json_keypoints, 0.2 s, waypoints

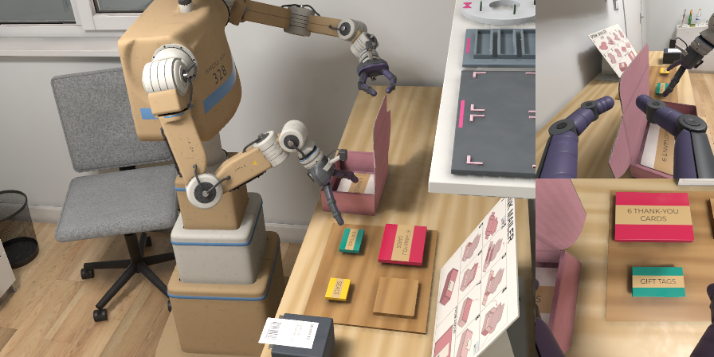R 460 -272 99, 58 -7 -81, -14 -99 -1, 126, tips 0 -96 131, 0 95 133. L 533 53 264, 24 -95 -20, -97 -22 -8, 24, tips 0 21 146, 0 -20 147. Base. Camera 604 -1793 1140, -19 83 -53, 98 16 -11
{"right": {"points": [390.5, -263.9, 196.6, 469.8, -199.9, 99.8, 450.0, -344.7, 98.3], "thumb": [0.0, -96.4, 130.7], "index": [0.0, 95.3, 132.9]}, "left": {"points": [504.3, 167.1, 287.5, 511.3, 48.1, 261.8, 554.0, 57.9, 265.3], "thumb": [0.0, 20.8, 146.1], "index": [0.0, -19.8, 146.8]}, "base": [0.0, 0.0, 0.000]}

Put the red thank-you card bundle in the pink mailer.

{"right": {"points": [441.0, -324.5, 176.1, 521.1, -262.5, 78.7, 500.5, -407.2, 79.4], "thumb": [0.0, -96.9, 130.0], "index": [0.0, 96.8, 131.8]}, "left": {"points": [504.9, 167.4, 287.2, 511.6, 48.4, 261.6, 554.0, 58.0, 265.2], "thumb": [0.0, 20.9, 145.7], "index": [0.0, -19.6, 147.2]}, "base": [0.0, -0.2, 0.000]}
